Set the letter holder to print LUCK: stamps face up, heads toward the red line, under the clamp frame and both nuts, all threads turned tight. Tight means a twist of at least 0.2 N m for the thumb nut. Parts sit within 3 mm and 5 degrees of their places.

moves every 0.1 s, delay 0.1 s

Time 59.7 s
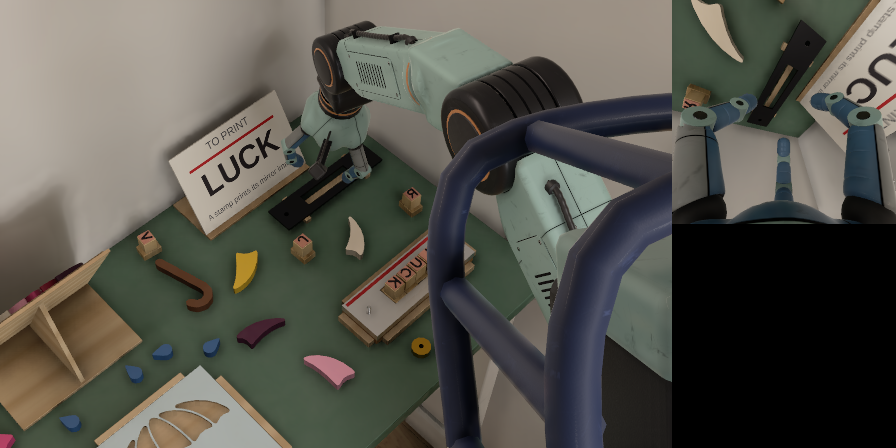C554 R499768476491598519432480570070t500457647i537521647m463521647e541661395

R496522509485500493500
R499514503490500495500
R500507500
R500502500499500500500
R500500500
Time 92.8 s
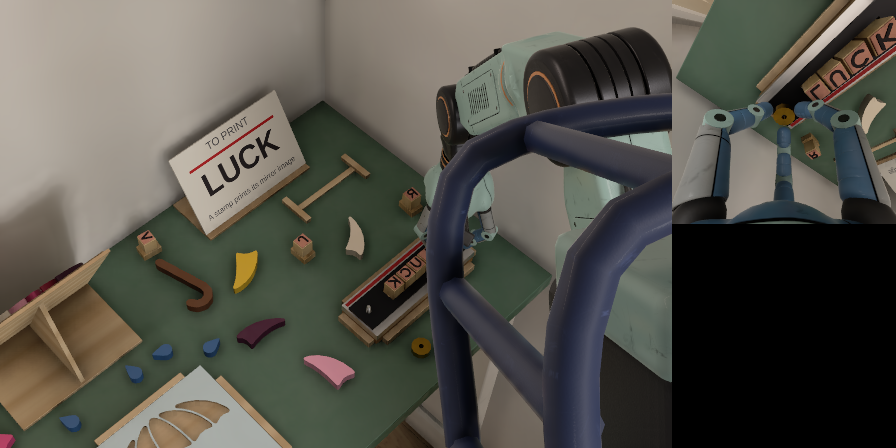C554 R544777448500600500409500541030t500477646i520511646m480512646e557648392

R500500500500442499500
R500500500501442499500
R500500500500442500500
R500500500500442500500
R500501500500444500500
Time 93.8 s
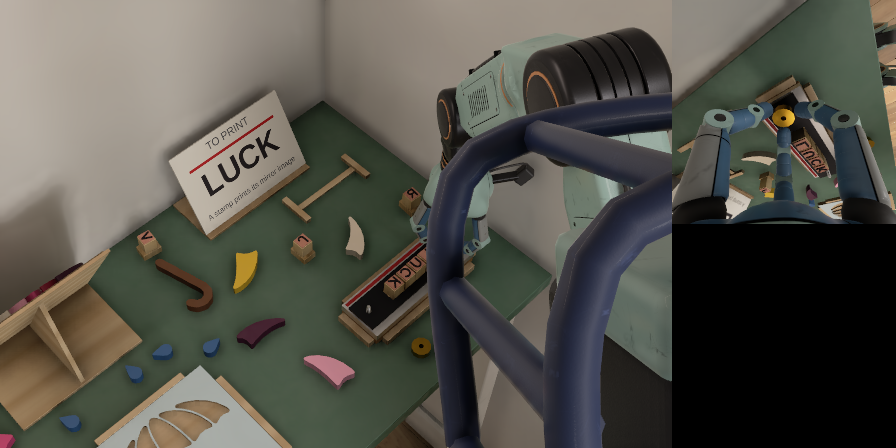C554 R544778448500600500470500405030t500477646i520511646m480512646e557649392

Rt500503500i496498500m504498500
R500501500
Rt500503501m504498500
R500501501500502500500t500501501i497499500m503498500
R500501500500513500500t500502499i496498498m505497498
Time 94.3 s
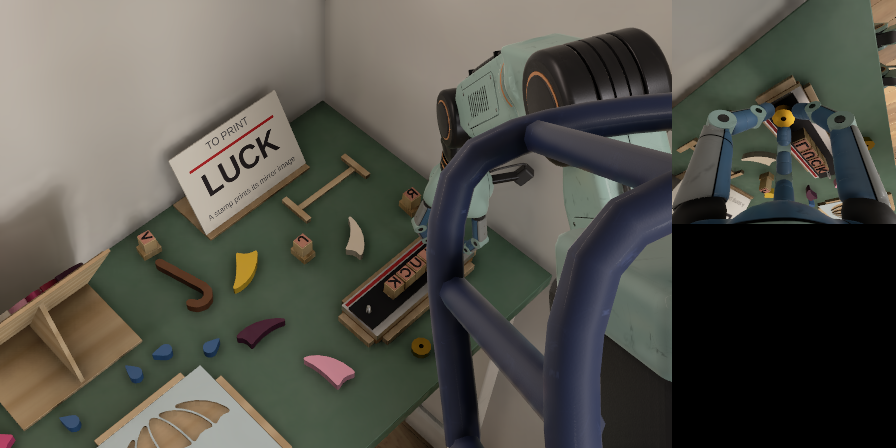C554 R543778448500600500469500405024t500479647i517510646m483510647e557649392

R500501500500526500500t500507496i491495495m509494495
R500501500499540500500t500510495i487493493m513492493
R500500501499552500500t500509496
R500500501500557500500i488495494
R500500500500557500500
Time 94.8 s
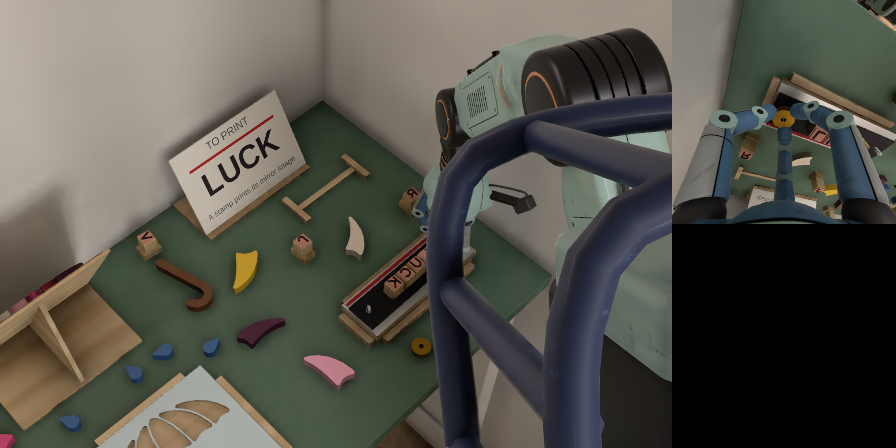C554 R543778448500600500416500446020t500481645i516508645m485510646e556649392

R500500500500557501500t500507497
R500500500500558501500i487496495m511491494
R500500500500558500500
R500500500500557500500
R500500500500558500500
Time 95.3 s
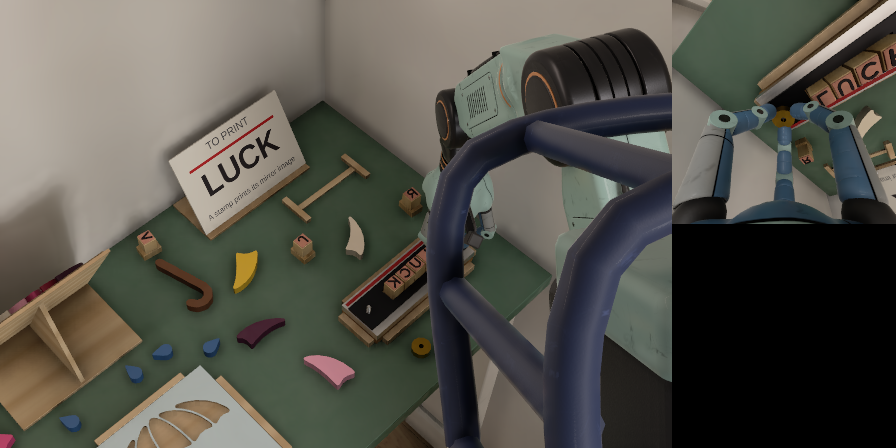C554 R543778448500600500412500548020t500481645i516508646m484510646e556649392

R501500500499558501500
R501500500499557501500
R500500500500558500500i487497494m511491493
R500500500500558500500
R500500500500558500500
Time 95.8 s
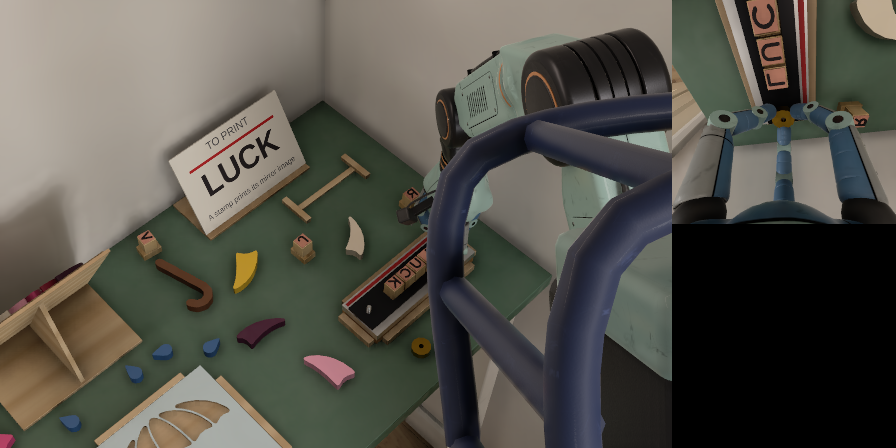C554 R543779448500600500501500600020t500481645i515508646m484509646e556649392

R500500500500558501500
R500500500500558501500
R500500499500558500500
R500500499500557500500
R500500499500558501500
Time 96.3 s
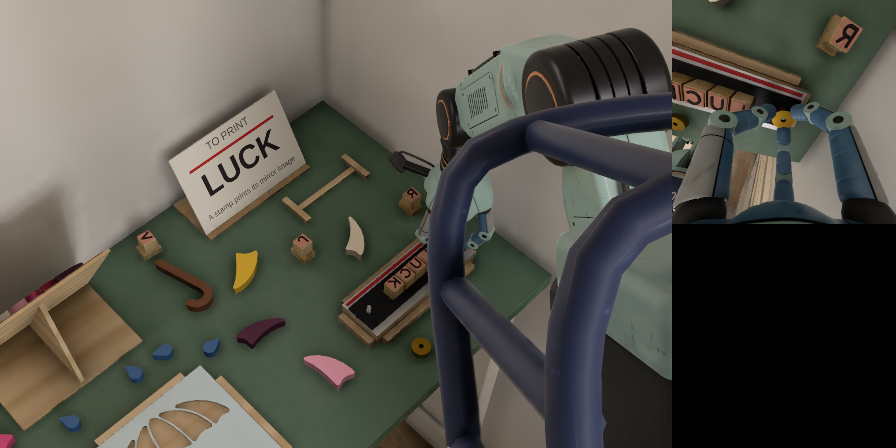C554 R544779448500600500589500546020t500481645i515509646m483509646e556649392

R500500500500558501500
R500500500499557500500
R499500500499555500500
R499500500500545500500
R499500500501531500500
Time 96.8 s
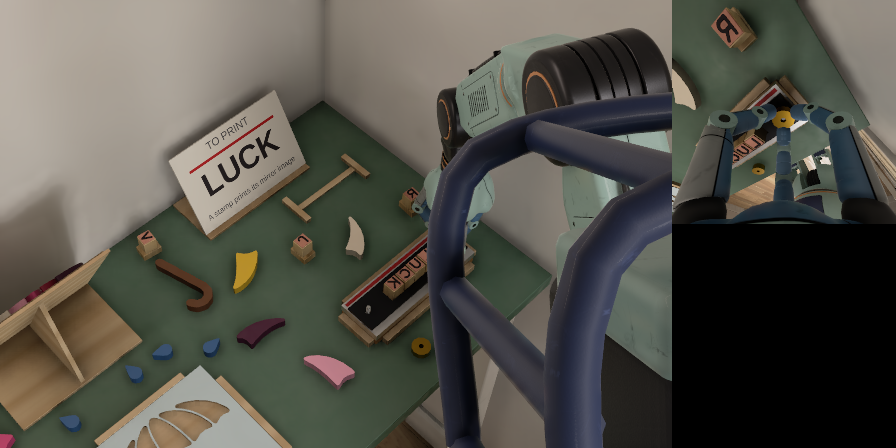C554 R544779448500600500585500447020t500481645i515509646m483509646e557649393

R499500500500516500500
R499500500500505500500
hold
hold
Rt500504498i494498497m506496497
R500499500500498500500t500501500i499500500m501500500
